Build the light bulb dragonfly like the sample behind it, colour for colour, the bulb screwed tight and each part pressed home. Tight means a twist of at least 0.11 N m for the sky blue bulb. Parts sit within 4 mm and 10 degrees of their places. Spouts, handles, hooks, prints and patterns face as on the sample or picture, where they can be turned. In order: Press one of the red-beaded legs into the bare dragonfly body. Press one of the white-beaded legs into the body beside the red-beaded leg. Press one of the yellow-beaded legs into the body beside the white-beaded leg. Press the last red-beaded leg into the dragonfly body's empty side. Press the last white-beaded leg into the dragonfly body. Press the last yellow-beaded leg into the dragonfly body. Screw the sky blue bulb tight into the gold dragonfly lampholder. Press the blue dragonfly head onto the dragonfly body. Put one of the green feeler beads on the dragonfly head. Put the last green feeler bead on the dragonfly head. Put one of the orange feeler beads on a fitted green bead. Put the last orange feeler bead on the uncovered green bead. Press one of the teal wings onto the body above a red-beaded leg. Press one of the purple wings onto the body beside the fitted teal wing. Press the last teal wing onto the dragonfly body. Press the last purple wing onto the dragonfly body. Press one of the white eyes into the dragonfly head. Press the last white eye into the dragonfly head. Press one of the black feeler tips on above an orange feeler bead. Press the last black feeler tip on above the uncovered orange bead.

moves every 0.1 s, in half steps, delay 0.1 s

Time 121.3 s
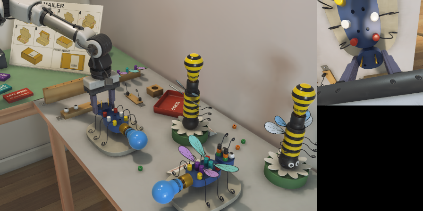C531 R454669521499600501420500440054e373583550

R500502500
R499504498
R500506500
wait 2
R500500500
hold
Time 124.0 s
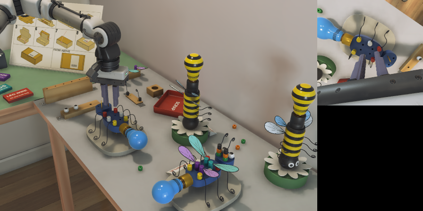C531 R465654503500600501409499542022e389582549

R535500442500600500500e562520491
R535500442500600500500e563520488
R535500442499602498500e562518486
R535500444499600498500e560518483
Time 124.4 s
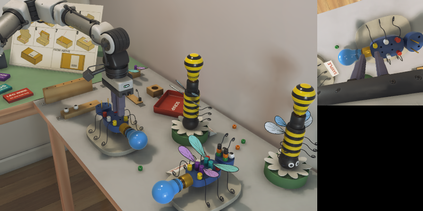C531 R472654491500600501460499592022e402586546

R535500444499600498500e561516480
R533500443500600500500e562518477
R533504443500600500500e561518474
R535516442499600498500e562524471
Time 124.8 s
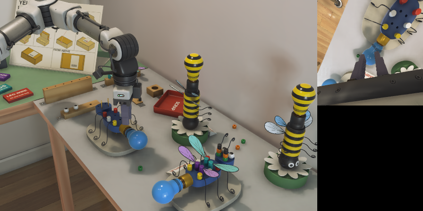C531 R479654479500600501531500595022e415590541

R534532445499598498500e559530470
R531558448499590498500e554538470
R526580457500576500500e547548474
R519584469500552500500
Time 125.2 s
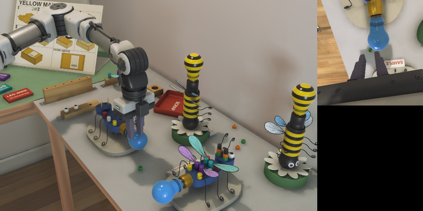C531 R486664467500600500584500555022e427598535

R509574482499530498500
R504552494499512498500
R500528500
hold
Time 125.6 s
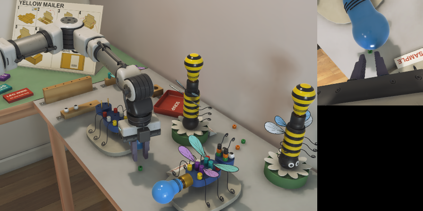C531 R488677464500600500593500537022e430605533

R500502500
hold
hold
R500502500
R499506498
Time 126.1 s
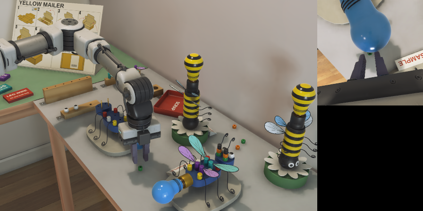C531 R488678464500600500593500537022e430605533

R501510497e503498496
R501512497
R499512498
R499514498
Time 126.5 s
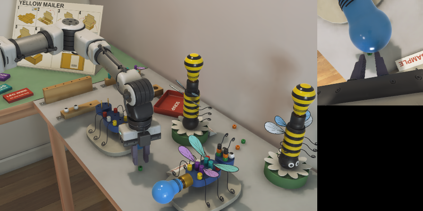C531 R488680464500600500593500537022e430606533

R500510500
R500512500
R501512502
R500512500
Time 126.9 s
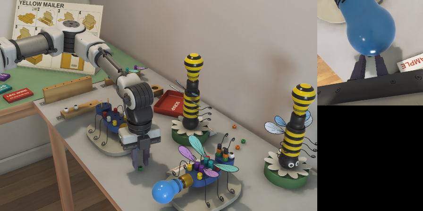C531 R488682464500600500593500537022e430607533

R500512500
R500512500
R500512500
R500510500
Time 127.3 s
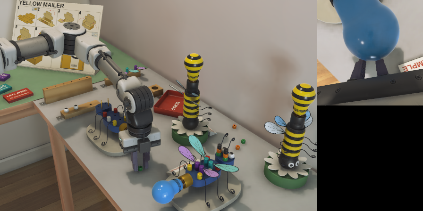C531 R488685464500600500593500537022e430609532

R500510500
R500512500
R500500500
hold
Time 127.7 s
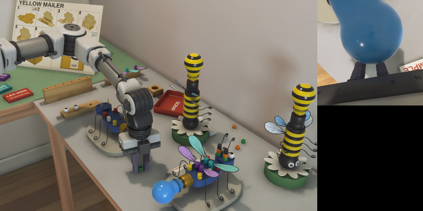C531 R488686464501600500593499537022e430609532

hold
hold
hold
hold
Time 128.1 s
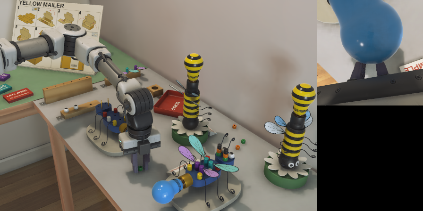C531 R488686464500600500593500537022e430609532

R501496502
R501494502500500500478
R500494500
hold
hold
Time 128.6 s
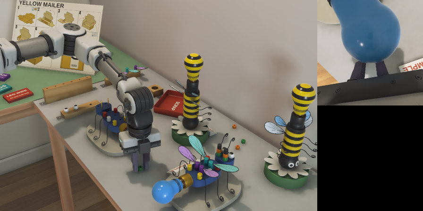C531 R488685464500600500593500537022e430609533

hold
hold
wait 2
R500490500
R500474500
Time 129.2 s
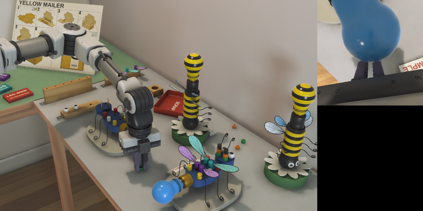C531 R488684464500600500593500537012e430608533

R500448500
R499424503e494458507
R494410511501492502500
R485406525501480502500
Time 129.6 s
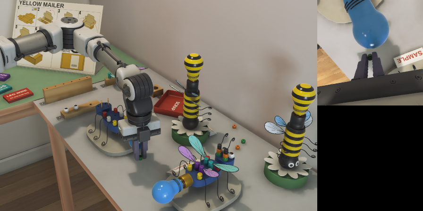C531 R487670465500600500592500539012e429601534

R467408548498462501500e447452533
R451412574498444501500e416444548
R439426592501430502500
R434446599501422502500
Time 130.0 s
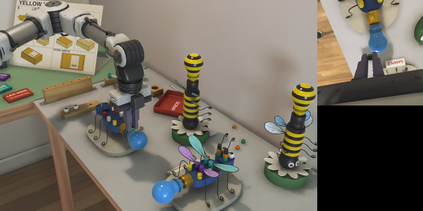C531 R478652479500600500571500570012e413591543

R433472602501420502500e383478542
R433490602499420503500e379486534
R433498602499420503500e379490525
R434502599501422502500e382494517
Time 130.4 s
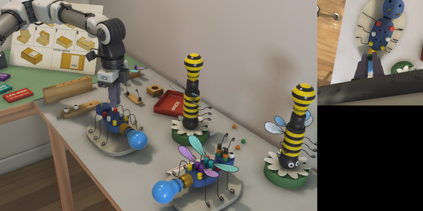C531 R465648500500600499521501598012e388588550

R440512590501430502500e396496509
R451522574500442500500
R469528548500460500500
R483528526500480500500
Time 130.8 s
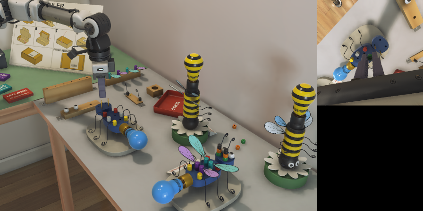C531 R454652516500600499478501598012e370588552

R493518510501492502500
R499508503
hold
hold
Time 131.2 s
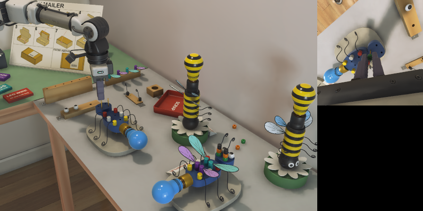C531 R454654517500600499475500597012e369589552

hold
R500502500502502499500
R499504503502504499500
R499508503
R500510500
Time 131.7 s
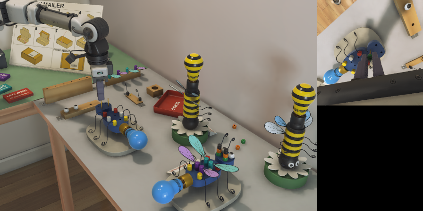C531 R453655517500600500476500597012e369590552

R501512497
R499510498
R500500500
hold
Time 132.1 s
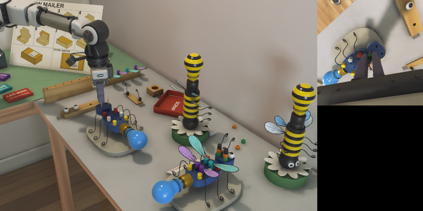C531 R453656517500600500476500597012e369591552

hold
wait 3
R500492500
R502486499
hold
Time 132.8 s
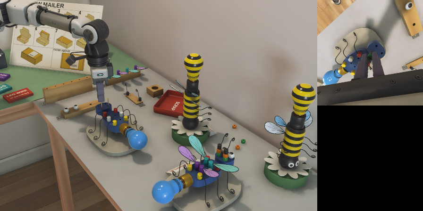C531 R454655517500600500476500597012e369590552

hold
hold
hold
R499504503
R499508503
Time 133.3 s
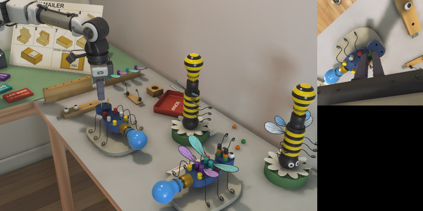C531 R454655517500600500476500597012e369590552

R500510500
R499512498
R499512498
hold
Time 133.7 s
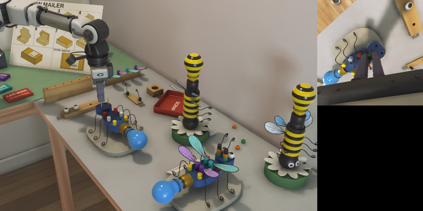C531 R453657517500600500476500597012e369591552

R503504501
hold
hold
R500512500
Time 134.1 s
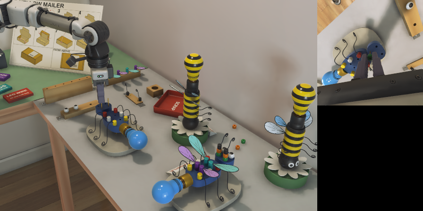C531 R454657517500600500476500597012e370591552

R500524500499500498500
R502530499
R501528502
R501522502
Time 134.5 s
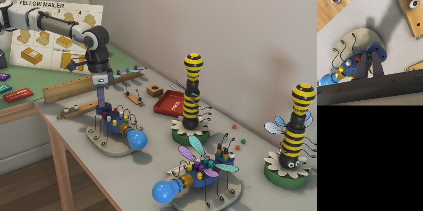C531 R453663517500600500476500597012e370595552

R502514499
hold
hold
R500500500
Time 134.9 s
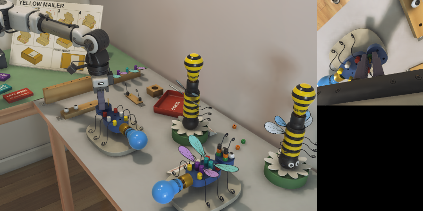C531 R453664517500600500476500597012e370595552

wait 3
R500500500500500500510
R500500500500500500505
hold
hold
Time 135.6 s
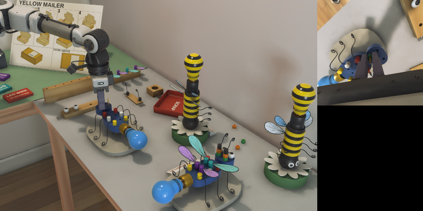C531 R453664517500600500476500597012e370595552

hold
hold
R501498502
R501490502
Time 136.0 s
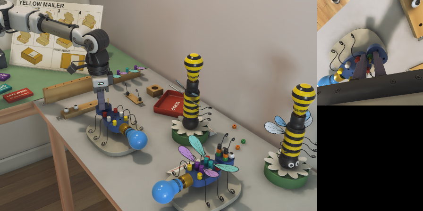C531 R453663517500600500476500597017e369595552

R500472500
R500444500
R500430500
R500444500
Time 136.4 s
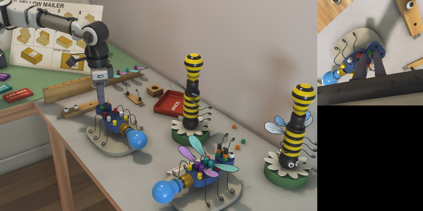C531 R454654517501600500476500597017e369591552

R500468500e503480496
R500488500e501486497
hold
R500500500
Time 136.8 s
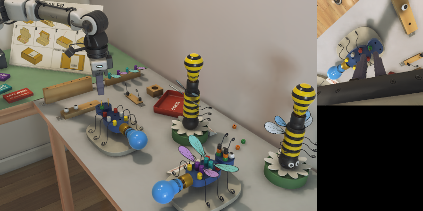C531 R454649517500600500476500597017e369588552

hold
hold
B500498500
B501495500
B501492500
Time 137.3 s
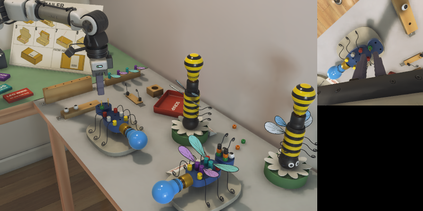C531 R454649517501600500476500597017e369588551

B501489500
B502486500
B502483500
B503481500
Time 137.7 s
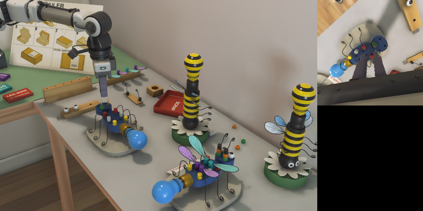C531 R458649513500600500476500597017e373588547

B503478500
B503475501
B503473501
B504471500
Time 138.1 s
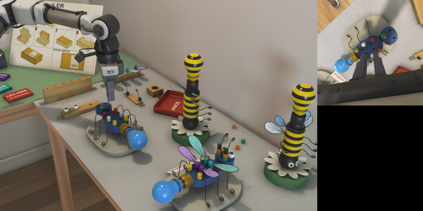C531 R465649506500600500476500597017e380588540

B504469500
B504466500
B505464501
B505462500
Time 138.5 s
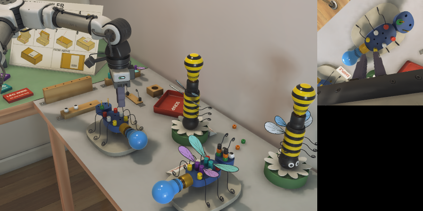C531 R475649496500600500476500597017e390588530

B505460500
B505459500
B506458501
B506456501
